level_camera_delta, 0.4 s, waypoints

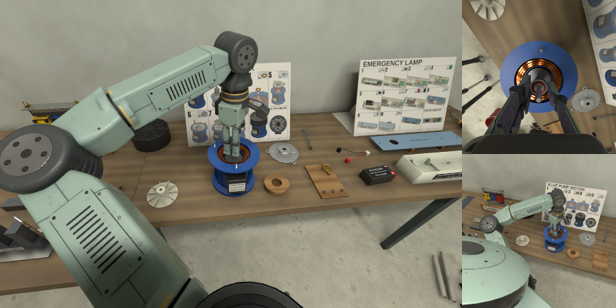R 9 362 425, 0 100 0, 35 0 93, 29. Base. Camera 514, 0 68 73, 100 0 0

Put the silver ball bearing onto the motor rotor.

R500506500500500500516
